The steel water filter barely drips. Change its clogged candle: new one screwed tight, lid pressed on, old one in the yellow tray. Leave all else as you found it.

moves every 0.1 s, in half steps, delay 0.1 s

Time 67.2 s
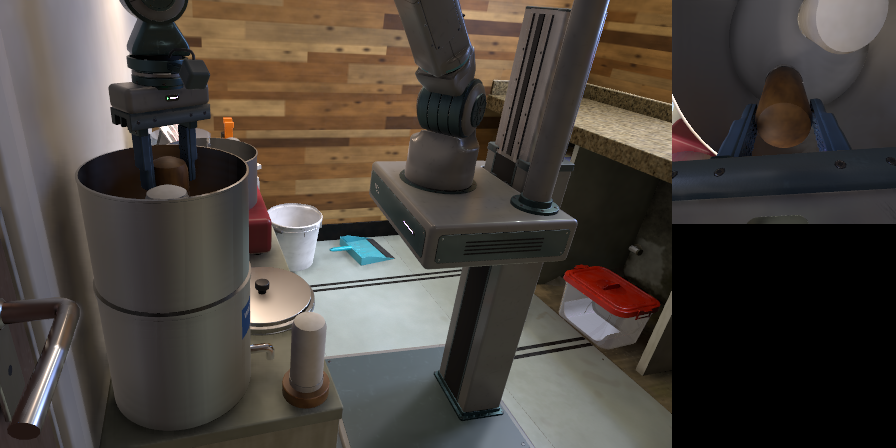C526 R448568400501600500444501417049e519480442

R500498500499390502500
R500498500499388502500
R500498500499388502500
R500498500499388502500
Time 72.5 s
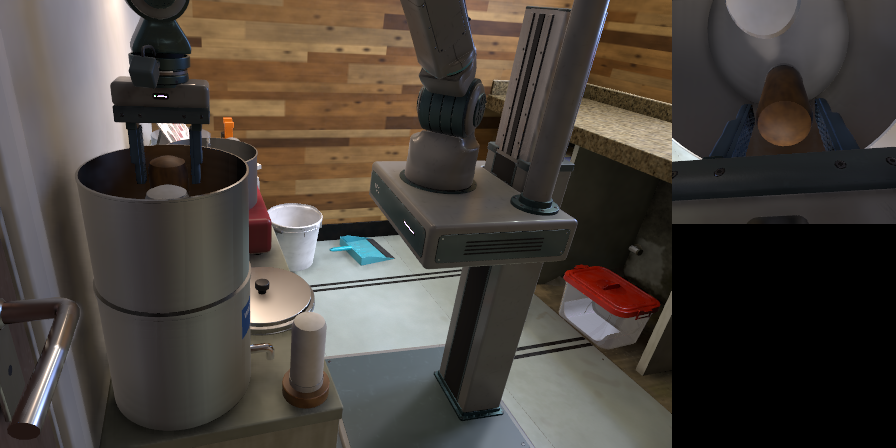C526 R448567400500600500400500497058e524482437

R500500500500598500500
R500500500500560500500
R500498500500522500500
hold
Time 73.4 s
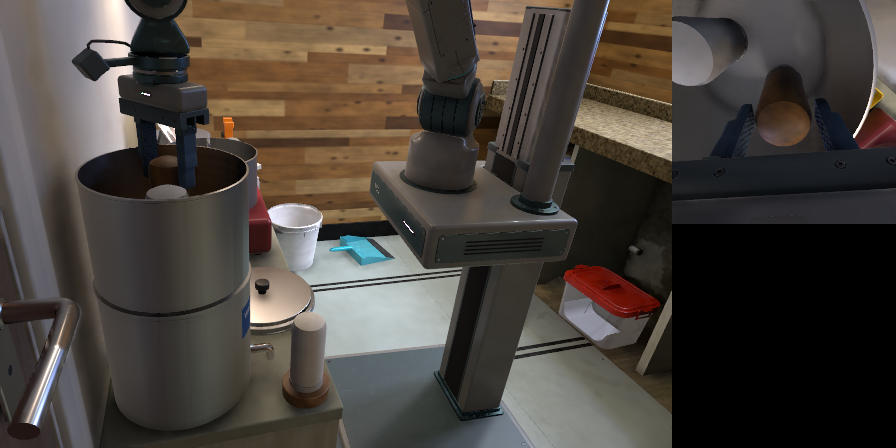C526 R448567400500600500414500552058e526483434

R499498502500400500490
R499498502502398501490
R500496500502398501490
R500496500500398503500
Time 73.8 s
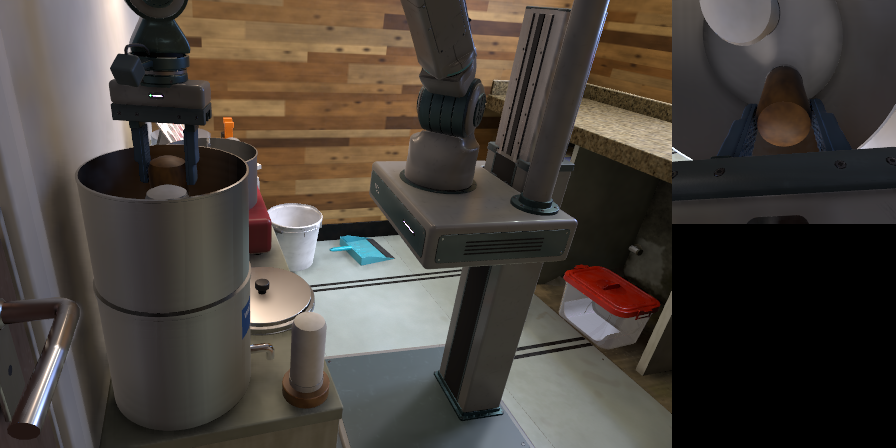C526 R448567400501600500401501486049e523481438

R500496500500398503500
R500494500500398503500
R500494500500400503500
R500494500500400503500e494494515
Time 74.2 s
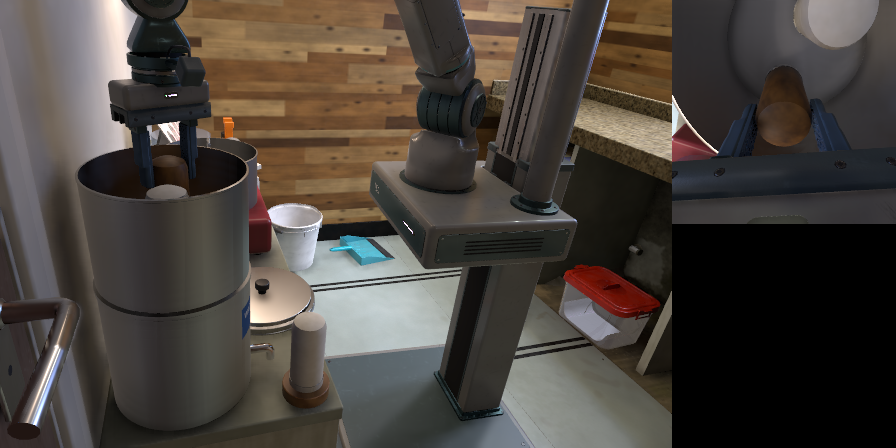C526 R448567400501600500438501422049e519480443

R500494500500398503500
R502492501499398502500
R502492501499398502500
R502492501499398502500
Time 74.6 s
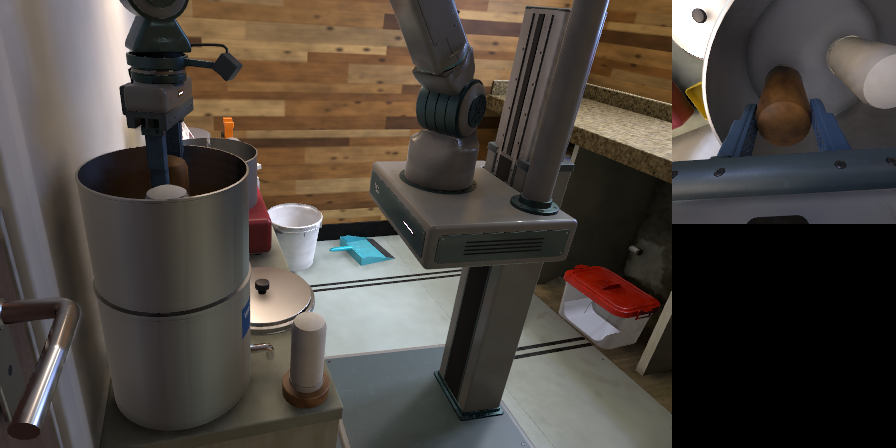C526 R448567399501600500509500400049e517479447

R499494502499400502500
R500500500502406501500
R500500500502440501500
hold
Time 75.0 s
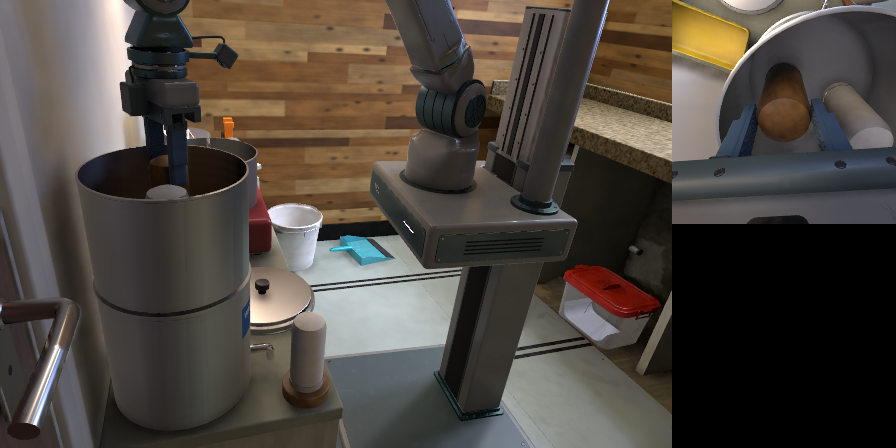C526 R448566399500600500574500432050e514478451

R500500500500498500490
R500500500500500500490
R502500501500500500490
hold
hold
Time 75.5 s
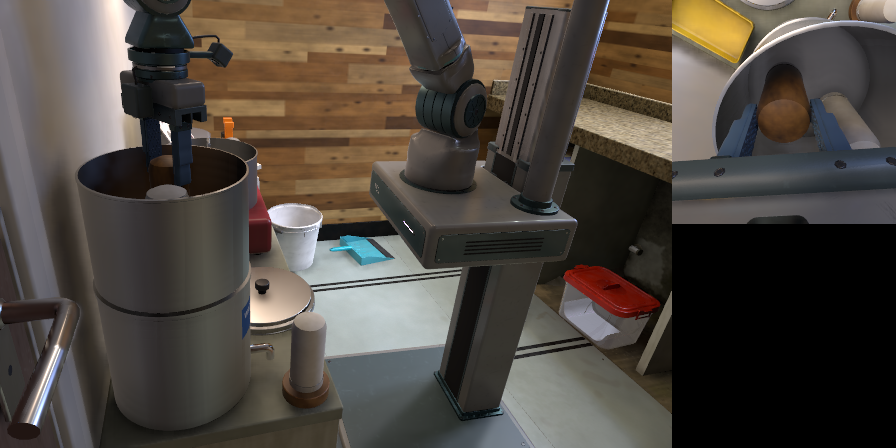C526 R448566400500600500580500440049e514478452

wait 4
R500502503
hold
hold
R500484500501516498500
R500462500501530498500
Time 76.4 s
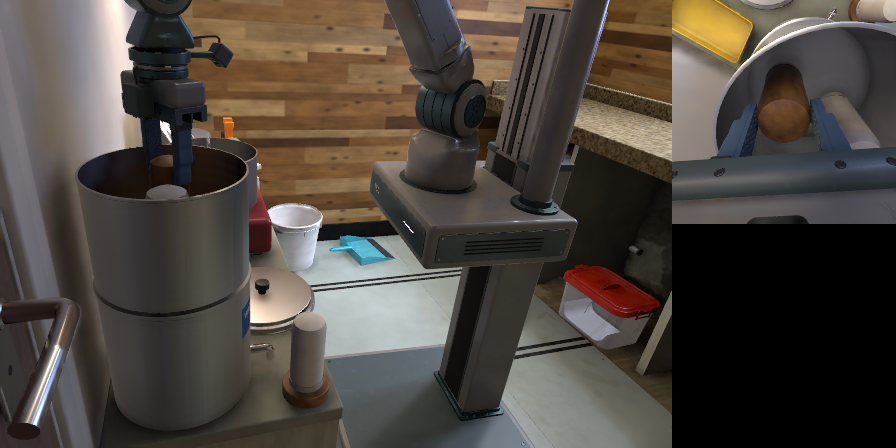C526 R448566400500600500580500440049e514478452

R502436501500536500500
R500420503500536500500
R498412503500536500500
R496414505500536500500
